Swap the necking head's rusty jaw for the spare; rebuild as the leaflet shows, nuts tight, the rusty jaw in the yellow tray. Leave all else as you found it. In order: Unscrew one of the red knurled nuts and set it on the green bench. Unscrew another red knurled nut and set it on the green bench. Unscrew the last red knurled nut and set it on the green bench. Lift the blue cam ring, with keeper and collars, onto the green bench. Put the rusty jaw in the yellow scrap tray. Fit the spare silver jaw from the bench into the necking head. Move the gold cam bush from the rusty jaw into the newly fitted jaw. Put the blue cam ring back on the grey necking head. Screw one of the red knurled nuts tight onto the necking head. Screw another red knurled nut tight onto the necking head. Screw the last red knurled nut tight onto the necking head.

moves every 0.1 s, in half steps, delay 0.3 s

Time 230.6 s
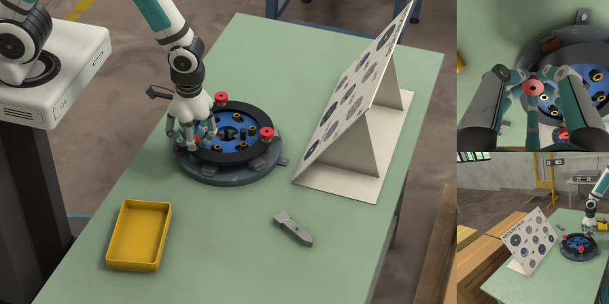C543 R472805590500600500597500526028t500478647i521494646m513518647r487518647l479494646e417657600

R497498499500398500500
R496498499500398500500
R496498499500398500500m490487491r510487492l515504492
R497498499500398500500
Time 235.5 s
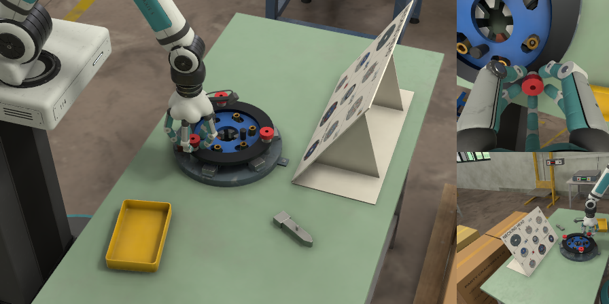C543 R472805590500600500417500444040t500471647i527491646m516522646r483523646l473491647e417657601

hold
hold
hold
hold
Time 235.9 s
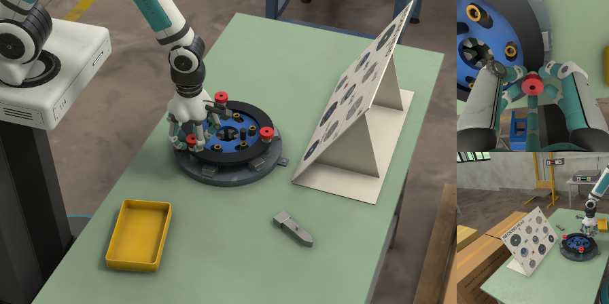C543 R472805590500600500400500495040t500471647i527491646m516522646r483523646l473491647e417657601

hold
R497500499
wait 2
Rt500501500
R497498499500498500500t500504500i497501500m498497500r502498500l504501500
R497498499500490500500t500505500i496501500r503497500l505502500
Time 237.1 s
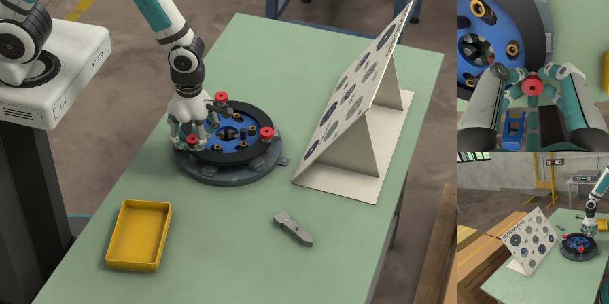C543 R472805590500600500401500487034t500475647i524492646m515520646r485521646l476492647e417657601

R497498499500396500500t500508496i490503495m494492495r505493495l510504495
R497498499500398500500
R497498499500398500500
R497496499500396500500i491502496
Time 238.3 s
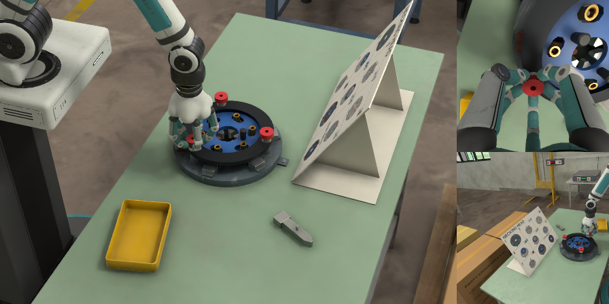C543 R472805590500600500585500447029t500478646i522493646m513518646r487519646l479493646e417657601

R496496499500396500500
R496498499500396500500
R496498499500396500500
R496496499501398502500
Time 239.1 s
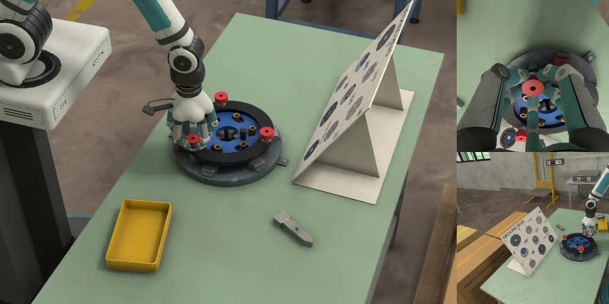C543 R472805590500600500552500586029t500478646i522494646m513519646r487518646l479493646e417657600

R496498499500396500500
R496496499500398500500
R497498499500398500500
R497498497500396500500t500507497i492503496m495493496r504493496
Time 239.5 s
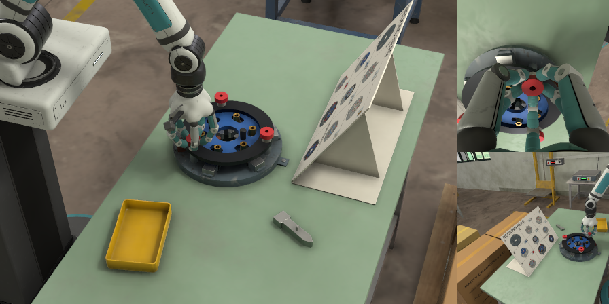C543 R472805590500600500475500597028t500478646i521492646m513517646r487518646l479493646e417657600

R497496499500424500500
R497492499500468500500
R497492499
Rt500505497i493502496m496494496r503495497l507503496
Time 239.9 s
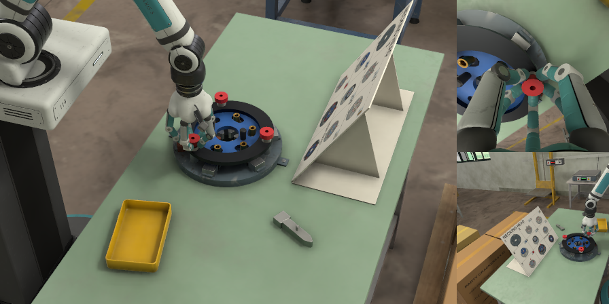C543 R472805590500600500413500550028t500477646i521492646m513517646r488518646l479493646e417657601

R497498499502500499500t500504498i494501497m497496497r502496498l506502497
hold
hold
R497494499500504500500
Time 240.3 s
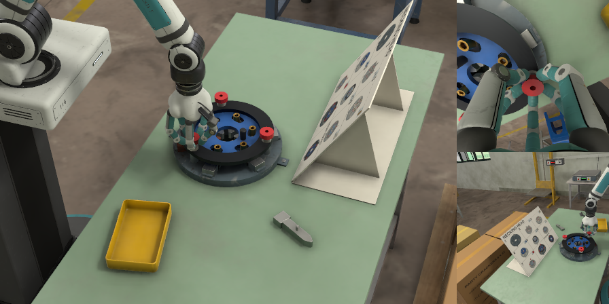C543 R472804590500600500407500537029t500478646i522493646m513518646r487518646l479493646e416657601

R497478497500526500500
R493464492500554500500
R483464476500578500500
R473474459500592500500t500505498i492502497m496494497r503494497l507503497
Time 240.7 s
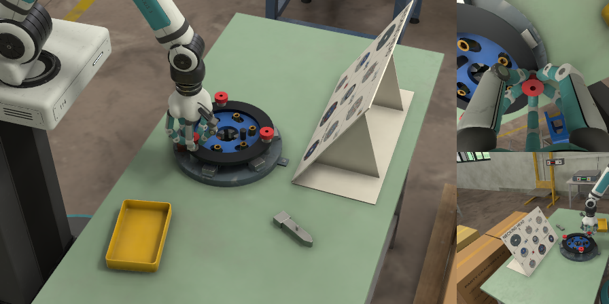C543 R472804590500600501407500538029t500477646i522493645m514518645r487518646l479493646e416656601

R466488444500596500500i491502496m495493496r504493496l508503496
R462498439500598500500t500506497l509503496
R462512439499598503500
R465526442499598503500
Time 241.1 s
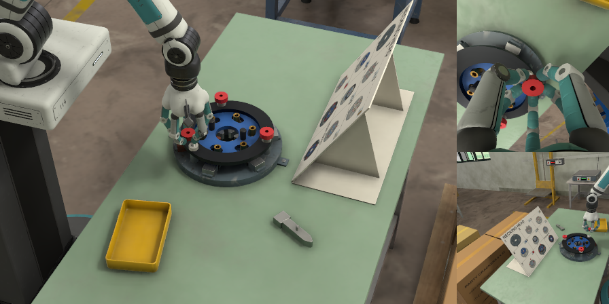C543 R470797587500600501434500575029t500477646i522493645m514518645r487518646l479493646e408653600

R474544454498598501500
R481558469500598500500
R488564485500598500500
R494566494498600501500
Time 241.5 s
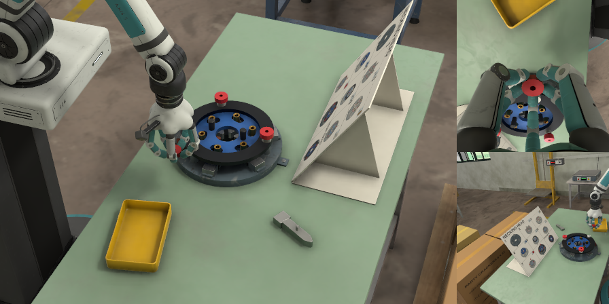C543 R461800572500600501513499599029t500478646i522493646m513518645r487518645l479493646e407654595

R497560499498600501500
R498550501500594500500
R498540501500566500500
R497532499499536498500
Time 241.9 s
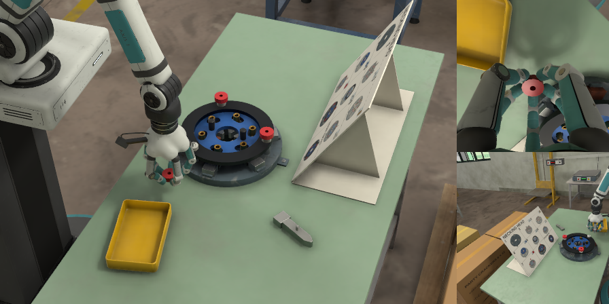C543 R458814568500600500578500563029t500478646i522493646m513518645r487518645l479493646e418660588

R497516499499514498500
R497504499t500504498i494501497m497496498r502496498l506503497
R498498501500500500500
Rt500504499
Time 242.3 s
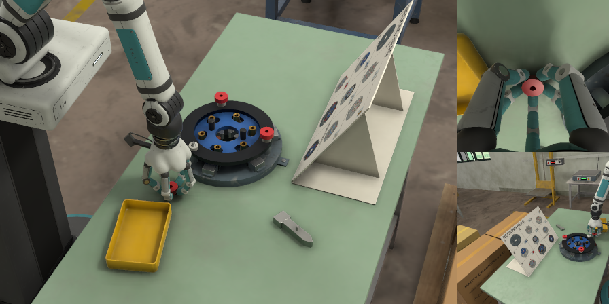C543 R458824568500600500599500516029t500478646i522493646m513518645r487518645l479493646e426666584

hold
Rt500503499i495501498m498497499r501497499l504502498
R497500499500502500500t500501499i498500499m499499499r500499499l502501499
Rt500500499i501500500m500501500r500501500l499500500
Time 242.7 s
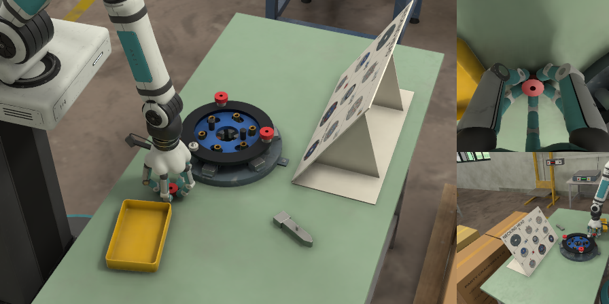C543 R458824568500600500599500515029t500477646i522493645m513518645r487518645l479493646e427666583

R497498499500502500500t500499500
R497498499500504500500t500499500i501500500m500501500r499501500
Rt500498500i501499500m501501500l499500500
R500494500500506500500t500497500i503499500m502502500r498502500l497499500
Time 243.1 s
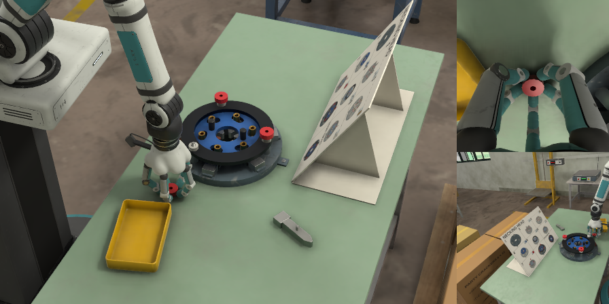C543 R458824568500600500599500514031t500477646i523493646m514519646r487519645l478493646e427666583

R500474500499518498500t500495500i505498500m503504500r497504500l494498500
R498448501499536498500t500495500r497504500
R496426501500562500500i503499501m502503501r497503501
R501412502501586502500m501502501l498499500
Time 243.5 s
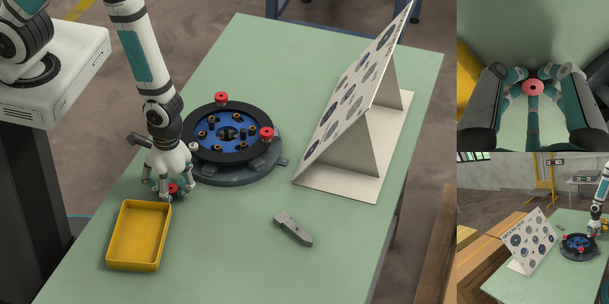C543 R458824568499600500599501510034t500475646i524492646m515520646r486520645l477493646e427666584

R517410507500594500500
R533418516500592500500
R551442525502588499500
R565468530502584499500
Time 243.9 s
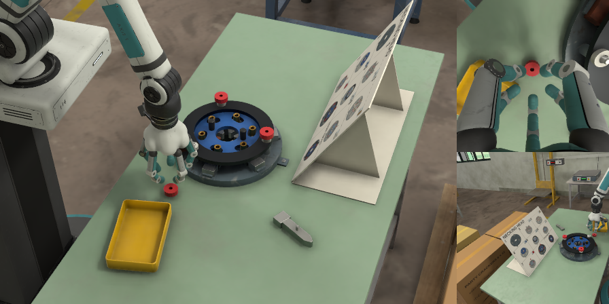C543 R459806568500600500590500457044t500470646i529491646m517524646r482524646l472491646e414657590

R574484536503582501500
R576494537500584500500
R579498538500586500500
R577500539502584499500
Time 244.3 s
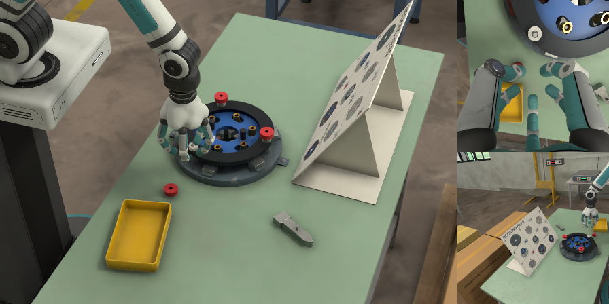C543 R472795574500600500544500410044t500470646i529491647m517524647r482524646l471490646e409654596

R576500537501584497500
R579498538499586498500
R579498540500588500500
R576498537499590498500
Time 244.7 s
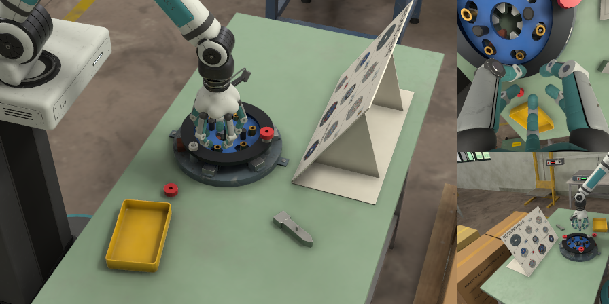C543 R490795583499600500481500402044t500470646i529491647m517524647r482524646l471490646e420659598

R571498535499592498500
R559498530501594497500
R546498522501596497500
R527498512500572500500
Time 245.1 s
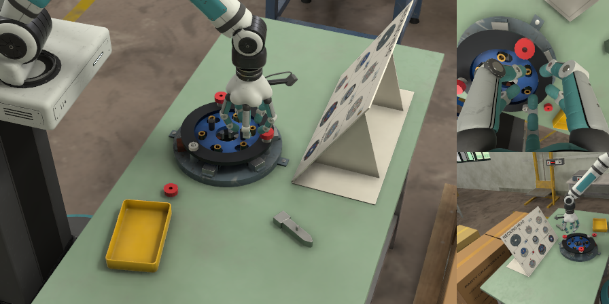C543 R505795591499600500429499429044t500470646i529491647m517524647r482524646l471490646e430665601

R510498505500532500500
hold
hold
R495502498
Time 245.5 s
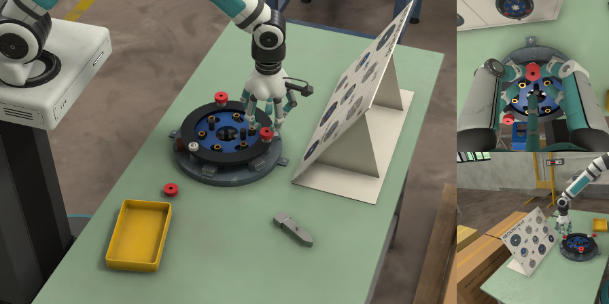C543 R517795596499600500401499489044t500470646i529491647m517524647r482524646l471490646e437670603

R495522498
R495542498
R497548497
R497540499
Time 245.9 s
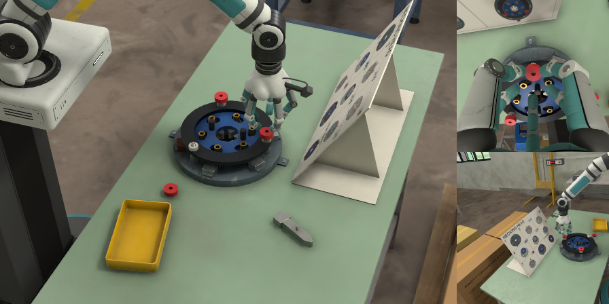C543 R517795596500600500400500490044t500470646i529491647m517524647r482524646l471490646e437670603

R497522499
hold
hold
R497498499499498498500t500501500i498501500m499499500r501499500l501500500
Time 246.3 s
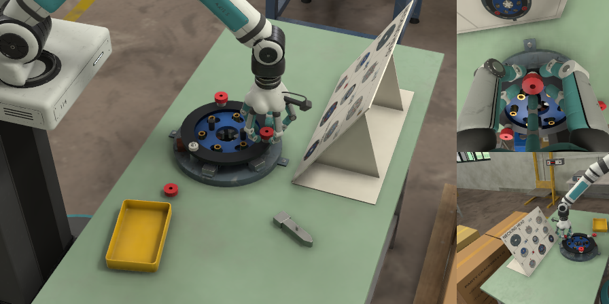C543 R516805596499600500401499490044t500470646i529491647m517524647r482524646l471490646e441674602

R498498501500496500500t500504500i495502500m497496500r503496500l504501500
R498498501502494499500t500508500i492503500m495493500r505494500l507503500
R497498499502494499500t500510500i490503500m494491500r506492500l510503500
R497498497500494500500t500504500i498500499m499499499r502498500l503501500
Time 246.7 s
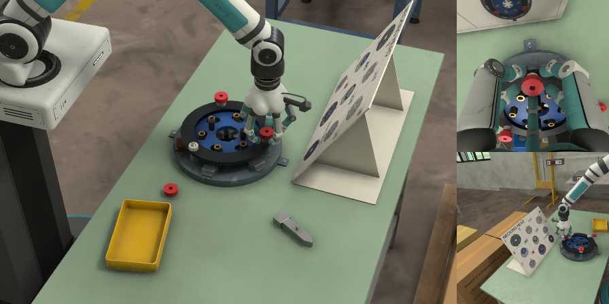C543 R516806596500600500401500489043t500470646i528491647m517524647r483524646l472490646e442674602

R497498499500488500500t500505497i491503495m495492495r505493496l508503496
R497498499500454500500t500512492i481506488m489484488r511485489l516506489
R497498499500416500500t500513492i480506488m488483488r511484488l517506489
R497496499499400498500t500513493i480506489m488483489r512485489l517506490
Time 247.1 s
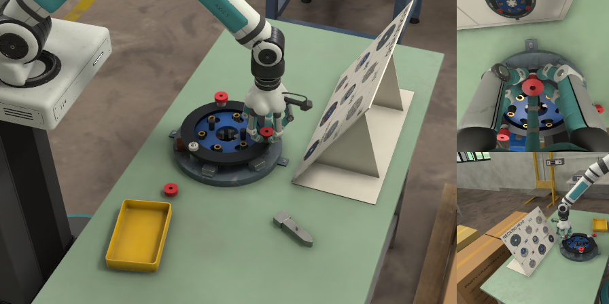C543 R516806596500600500401500485031t500476647i522493647m513519647r486519647l478493647e442674602

R497494499499396498500t500516492i476507486m486480486r514483487l520507488
R497494499500396500500t500518490i474507484m485478484r516481485l523508486
R498494501500396500500i473507483
R498494501500398500500l522508486
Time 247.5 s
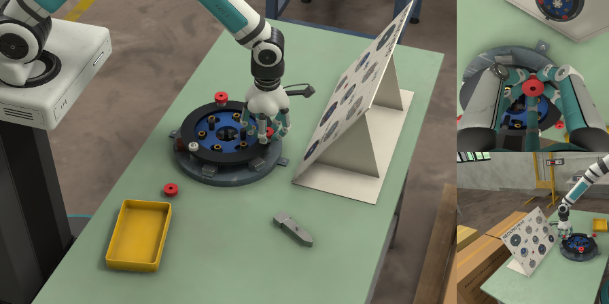C543 R516806596500600500430500429027t500478645i521494645m512518645r487517645l480493645e442674602

R497494499500398500500
R497494499502396499500
R498494501502396499500
R498494501500396500500
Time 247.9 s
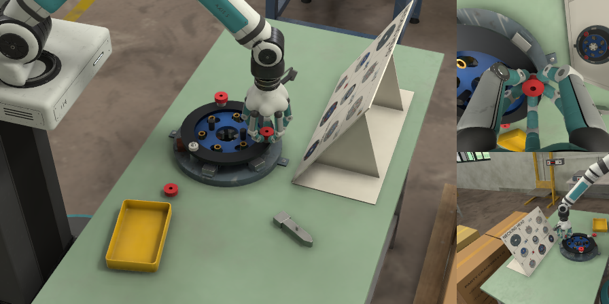C543 R516806596500600500501500400027t500478645i521494645m512518645r487517645l480493645e442674602

R496494501500396500500
R496494501500396500500r517481485
R496494499500398500500
R496494501500398500500
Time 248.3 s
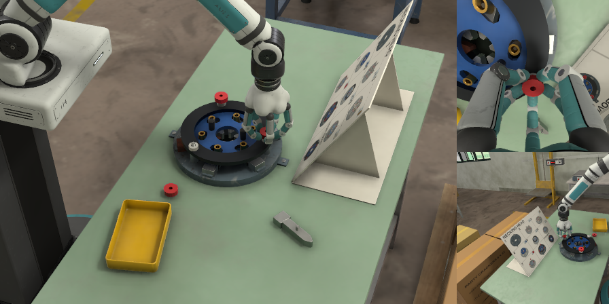C543 R516806596500600500565500424027t500478645i521494645m512518645r487517645l480493645e442674602

R496494501500396500500
R496494501500396500500i474505484m486477484r518481484
R496494499500396500500
R496494499500396500500
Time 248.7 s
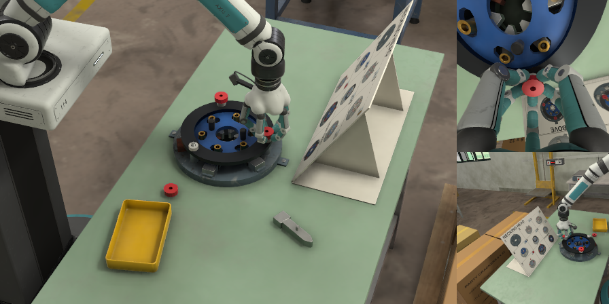C543 R516806596500600500600500503027t500478645i521494645m512518645r487517645l480493645e442674602

R496494499500396500500
R496494499500396500500
R496494499500398500500
R496494499500398500500
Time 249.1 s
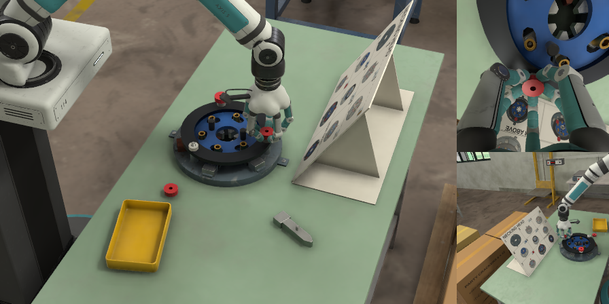C543 R517806596500600500567500574027t500478645i521494645m513517645r487517645l480494645e442674602

R496494499500396500500
R496494499500396500500
R496494499500396500500
R496494499500396500500
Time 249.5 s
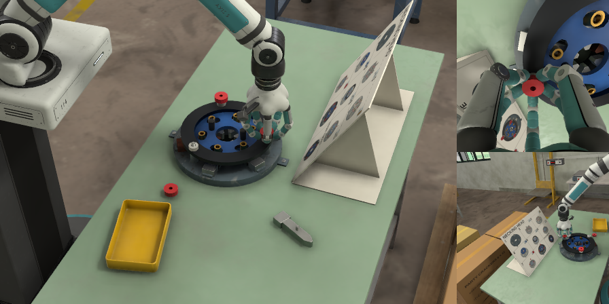C543 R517806596500600500495500600027t500478645i521493645m513517645r488517645l480494645e442674602

R496494499500396500500
R496494499500398500500
R496494499502424499500
R497494497502466499500
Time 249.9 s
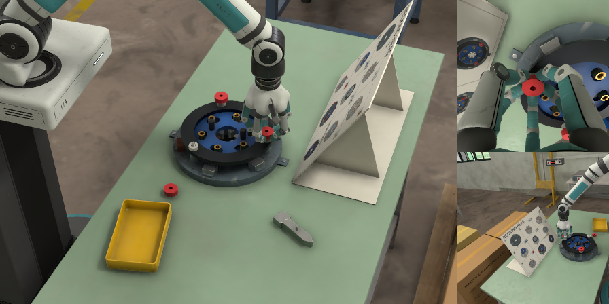C543 R516806596500600500432500573027t500478645i521493646m513517645r488517645l480494645e442674602

Rt500518489i473507483m484479484r517482485l522506487
hold
Rt500517490i474506484m485480485r516482485l521506487
R497494499t500509496i487503494m493489494r509491494l511503495
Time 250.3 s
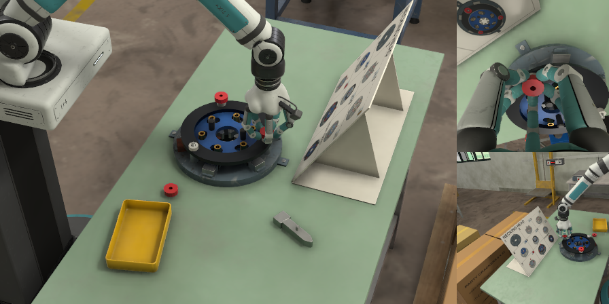C543 R516806596500600501404500527027t500478645i521493646m513517645r488517645l480494645e441674602

R497494499500502500500t500500501i500500501m500499500r501500500l501500500
R497494499500504500500t500499500i501500500m501500500r500501500l499500500
R497496499500504500500m500500499
R497498499500504500500t500500499i500500499m500500499r500500499l500500499
R497498499500504500500t500499499i501500499m500501499r499501499l499500499
R497496499499504498500t500495500i505498500m503505500r497505500l495498500
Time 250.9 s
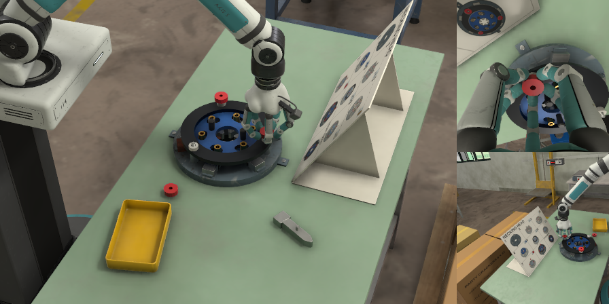C543 R516806596500600500404500528031t500476646i523493647m514518646r487518646l478493646e441674602

Rt500492500i508498500m505508500r495507500l492497500
R496498499500504500500t500494501m504506501r495506501l493497501
hold
R497498499500530500500
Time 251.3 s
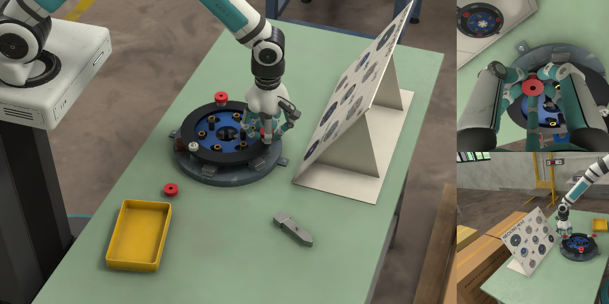C543 R516806596500600500405500531033t500475645i523492646m515519646r486519645l477493645e441674602

R497498499500572500500l499500501
R497498499500596500500
R497498499500602500500t500499500
R497498499500602500500
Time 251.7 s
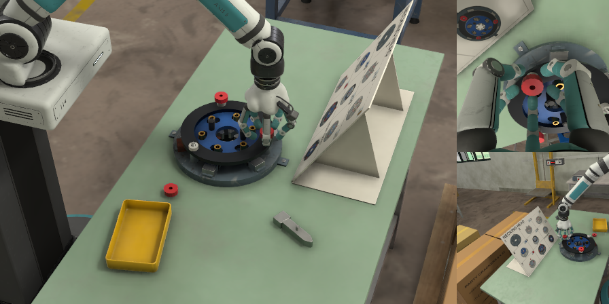C543 R516806596500600500409500541048t500468646i531490646m519526646r481526646l470490646e441674602

R497498499502604499500
R498498501502604499500
R497498499500602500500
R499498498500602500500
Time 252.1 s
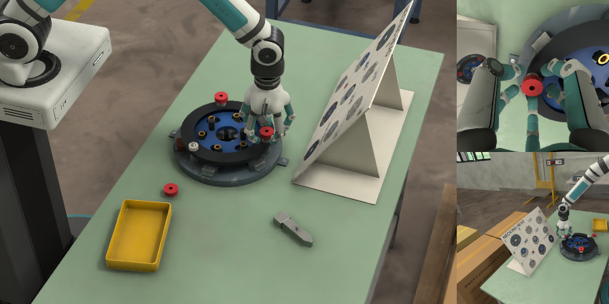C543 R516806596500600500462500593049t500467646i531490646m519526646r481526646l469490647e441674602

R497498499500604500500m500501500
R497498499500604500500
R497496499500604500500
R497496499500604500500
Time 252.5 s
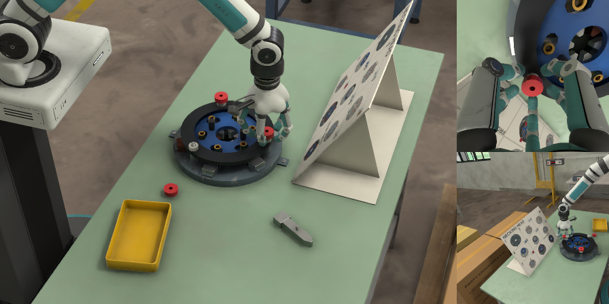C543 R516806596500600500540500592049t500467646i531490646m519526646r481526646l469490647e441674602

R498498501500602500500
R498498501502602499500
R497498499502604499500
R497498497500604500500
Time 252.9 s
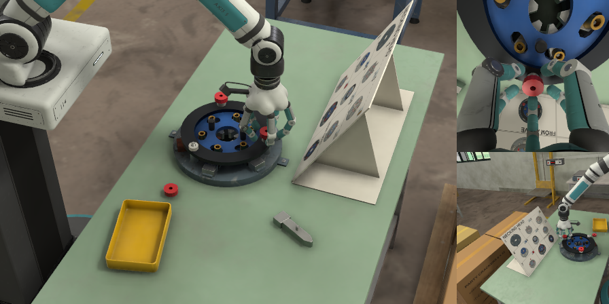C543 R516806596500600500594500535049t500467646i531490646m519527646r481526646l469490647e441674602

R497498499500602500500
R497498499500602500500
R497498499500604500500
R497498499502604499500
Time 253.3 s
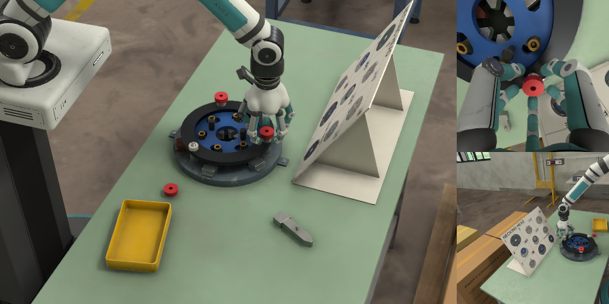C543 R516806596500600500591500458049t500467646i531490646m519527646r481526646l469490647e441674602

R497498499502604499500
R497498499500602500500
R497498499500602500500
R497498499500604500500
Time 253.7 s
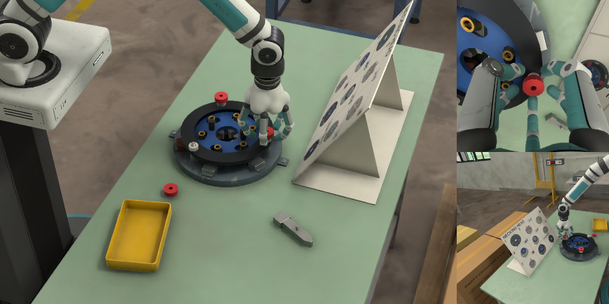C543 R516806596500600500534500406049t500467646i531490646m519527646r481526646l469490647e441674602

R497498499500604500500
R498498501500602500500
R498498501500602500500
R497498499500604500500
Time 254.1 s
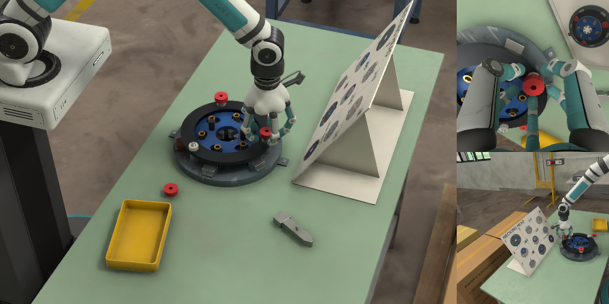C543 R516806596500600500465500406049t500467646i531490646m519527646r481526646l469490647e441674602

R497498499500590500500
R497498499500550500500
R497498499500516500500
hold
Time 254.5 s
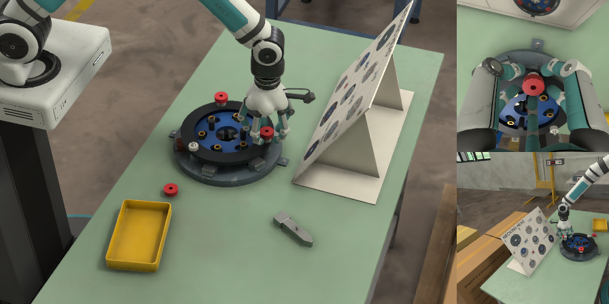C543 R516806596500600500405500468049t500467646i531490646m519527646r481526646l469490647e441674602

hold
R497498499500496500500t500502500i498500500m499498500r501499500l502501500
R497498499500494500500t500505500i495501500m497495500r503496500l506502500
R499498498500494500500t500509500i492502500m495493500r505493500l509503500
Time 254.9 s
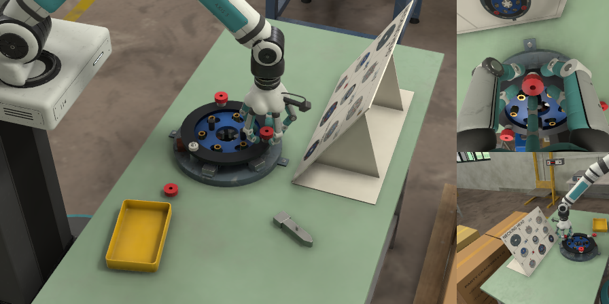C543 R516806596500600500400500491049t500467646i531490646m519527646r481526646l469490647e441674602

R499498498499494498500t500510500i490503500m494491500r506492500l511503500
R497498499499494498500t500511500i489503500m493491500r507491500l508502500
R496496499500488500500t500505500i496501500m497496500r503496500l506502500
R496498499500452500500t500502499i498501499m498497498r501498499l504502498
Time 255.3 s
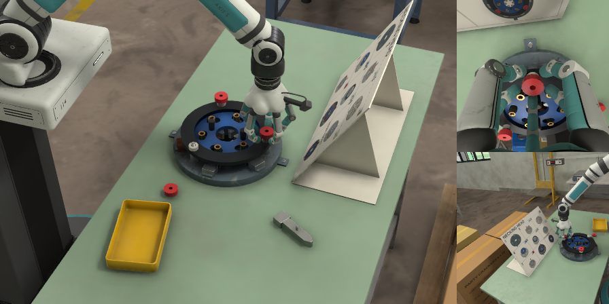C543 R516806596500600500401500487041t500472646i527491646m517523647r483523646l474492647e442674602

R497500499500416500500t500506495i493503495m495493494r505494495l510504494
R497498499500400500500t500511494i487504492m491488492r508489492l515505491
R497498499500398500500t500512494i485505492m490487491r509488492l517506491
R497496499500396500500m490487492l516505492
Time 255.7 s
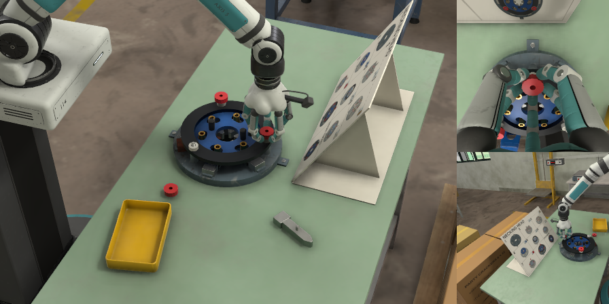C543 R516806596500600500403500477030t500477648i522493648m514519648r486518648l478493648e441674602

R497496499500396500500i486504493
R497496499500396500500
R497496499500396500500
R497496499500398500500
